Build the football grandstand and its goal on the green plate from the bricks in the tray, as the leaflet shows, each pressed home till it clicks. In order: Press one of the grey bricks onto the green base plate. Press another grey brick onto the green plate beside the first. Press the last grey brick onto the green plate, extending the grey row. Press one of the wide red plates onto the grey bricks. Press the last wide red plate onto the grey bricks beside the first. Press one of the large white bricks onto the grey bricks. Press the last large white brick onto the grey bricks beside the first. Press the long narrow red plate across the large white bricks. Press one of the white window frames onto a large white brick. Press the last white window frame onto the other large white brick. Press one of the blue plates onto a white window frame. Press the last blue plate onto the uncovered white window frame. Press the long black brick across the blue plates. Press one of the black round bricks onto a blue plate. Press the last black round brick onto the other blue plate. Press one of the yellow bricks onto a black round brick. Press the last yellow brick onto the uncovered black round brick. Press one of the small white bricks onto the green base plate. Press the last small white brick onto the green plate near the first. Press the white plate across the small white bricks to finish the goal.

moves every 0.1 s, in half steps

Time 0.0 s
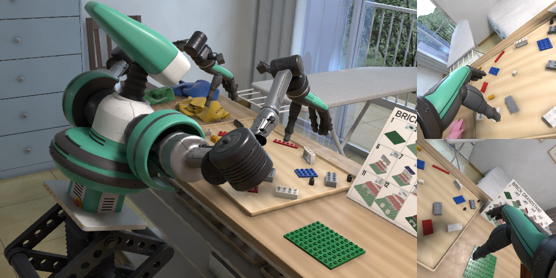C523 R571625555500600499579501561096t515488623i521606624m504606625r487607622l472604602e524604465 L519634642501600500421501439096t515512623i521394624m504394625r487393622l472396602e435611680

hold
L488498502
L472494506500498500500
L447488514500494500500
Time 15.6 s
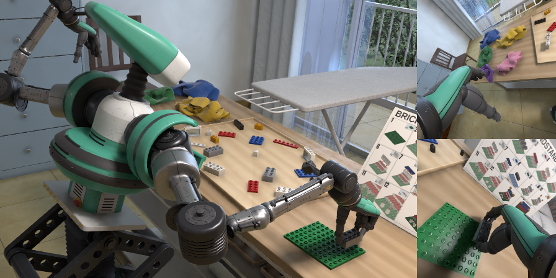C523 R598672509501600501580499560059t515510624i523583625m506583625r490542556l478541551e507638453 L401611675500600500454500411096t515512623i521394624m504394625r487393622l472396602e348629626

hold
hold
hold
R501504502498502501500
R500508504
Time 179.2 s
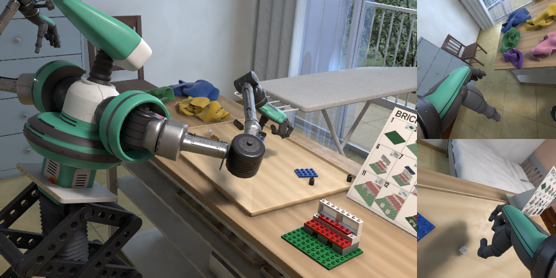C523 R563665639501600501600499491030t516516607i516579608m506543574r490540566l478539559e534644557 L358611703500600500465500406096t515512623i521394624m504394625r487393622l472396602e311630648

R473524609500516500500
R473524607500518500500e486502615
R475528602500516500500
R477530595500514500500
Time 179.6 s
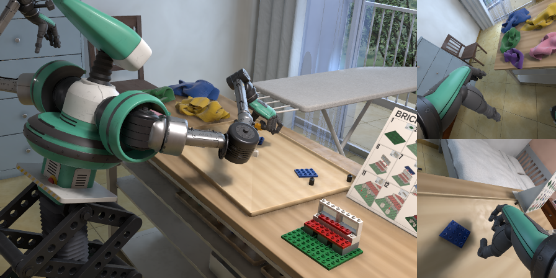C523 R558670661500600500598500479030t516516607i516579608m506543574r490540566l478539559e531645581 L358611703500600500465500406096t515512623i521394624m504394625r487393622l472396602e311630648

R481530578501512502500
R484528560500510500500
R492524535502506499500
R496518519
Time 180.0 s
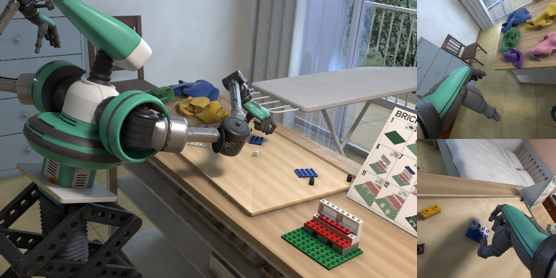C523 R555676672500600500596500473030t516516607i516579608m506543574r490540566l478539559e526646595 L358611703500600500465500406096t515512623i521394624m504394625r487393622l472396602e311630648

R500510506
R499504503
R500502500500500500500
hold
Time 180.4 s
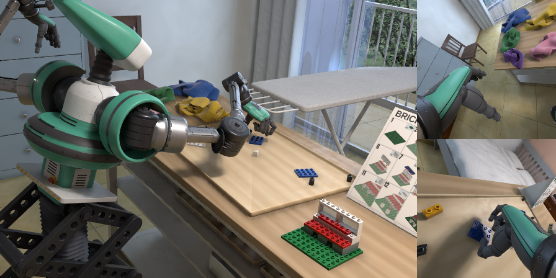C523 R555677673500600500596500473030t516516607i516579608m506543574r490540566l478539559e525647596 L358611703500600500465500406096t515512623i521394624m504394625r487393622l472396602e311630648

R499500498
R495502498
R493508498
R496516500
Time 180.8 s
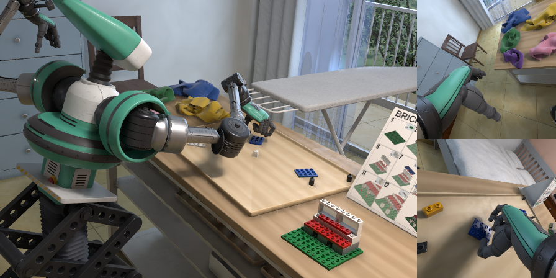C523 R554678673500600500596500473030t516516607i516579608m506543574r490540566l478539559e525647595 L358611703500600500465500406096t515512623i521394624m504394625r487393622l472396602e311630648

R498522501
R500522500
R500518500
R500516500
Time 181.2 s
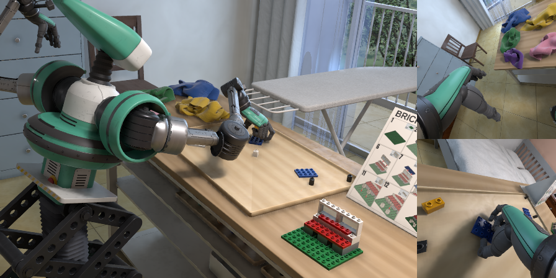C523 R554682673500600500596500473030t516516607i516579608m506543574r490540566l478539559e525649595 L358611703500600500465500406096t515512623i521394624m504394625r487393622l472396602e311630648

R500514500
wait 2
Rt500502500i500497500
Rt501505499i501495500
hold
Rt500501500i500499500
Rt500503500i500497499m500500499r500500499l501500499
Rm500500497r500500497l501500498
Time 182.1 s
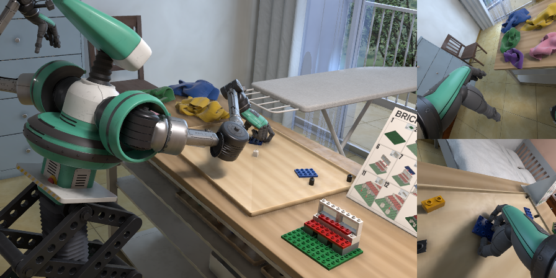C523 R554684673500600500596500473027t516518607i516576607m506543573r490540565l479539559e525650595 L358611703500600500465500406096t515512623i521394624m504394625r487393622l472396602e311630648

Rt501504499i501495499l501500497
Rm500500497r500500497
Rt501505499i501495499m500500497r500500497l500500498
R500498500i501494499m500500497l500501498
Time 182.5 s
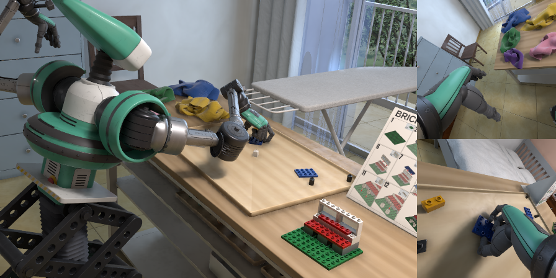C523 R554684673500600500596500473026t516519606i516576607m506544569r490540561l479539556e525650595 L358611703500600500465500406096t515512623i521394624m504394625r487393622l472396602e311630648

R500492500t500506499i501493499m500500497r500501497l500501498
R500484500
R500478500500498500500t500508498i501492498m500500497r500501497l500501498
R500474500e504482500
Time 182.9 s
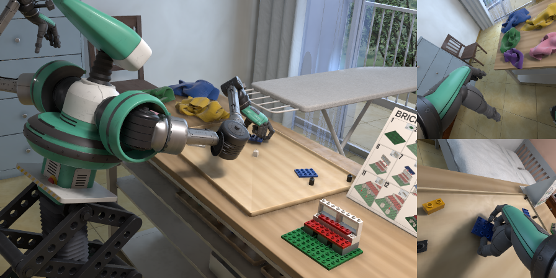C523 R554680673500600500597500474026t516519607i517576608m506544566r490541558l479541553e525649595 L358611703500600500465500406096t515512623i521394624m504394625r487393622l472396602e311630648

R499472498m500500497l500501498
R499476498m500501498r499501498l500501498
R500484500
R500490500
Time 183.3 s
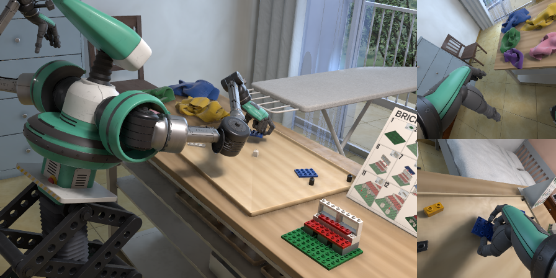C523 R554676673500600500597500474027t516519607i517576608m506544563r490542556l478542551e526646595 L358611703500600500465500406096t515512623i521394624m504394625r487393622l472396602e311630648

Rr500502499
hold
hold
R504488488500498500500
R509476469500496500500
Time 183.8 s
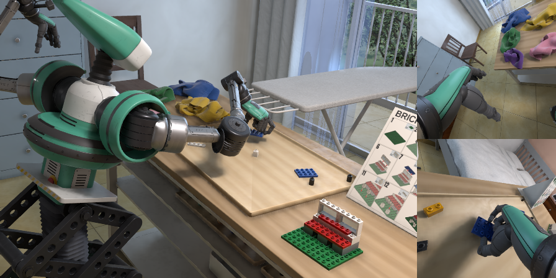C523 R554675672500600500597500474027t516519607i517576608m506544563r490543556l478542551e526646595 L358611703500600500465500406096t515512623i521394624m504394625r487393622l472396602e311630648

R518468442502492499500
R522468419502486499500
R528472401502484499500
R530476394502482499500e527494380
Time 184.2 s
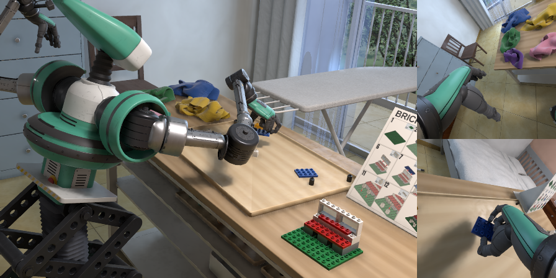C523 R559669656501600502598500483027t516519607i517576608m506545563r490543556l478542551e532646578 L358611703500600500465500406096t515512623i521394624m504394625r487393622l472396602e311630648

R530478390504482499500
R530478390504482499500
R530480390502482499500
R530482390503482501500
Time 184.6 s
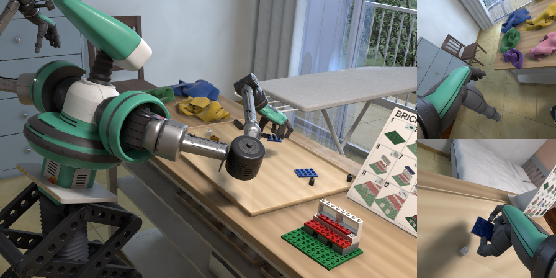C523 R565665634502600505600498496027t516519607i517576608m506545563r490543556l478542551e533644551 L358611703500600500465500406096t515512623i521394624m504394625r487393622l472396602e311630648

R530482390503482501500
R532484389502482499500
R533484391502482499500
R531486392503482501500
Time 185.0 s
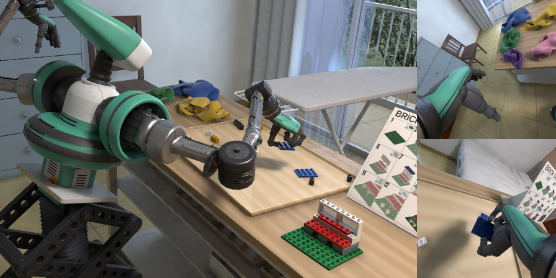C523 R572662611501600506600498509027t516519607i517576608m506545563r490543556l478542551e525636525 L358611703500600500465500406096t515512623i521394624m504394625r487393622l472396602e311630648

R530486390504482500500
R530488390504482500500e413426409
R532488389504482500500
R534488388504482500500
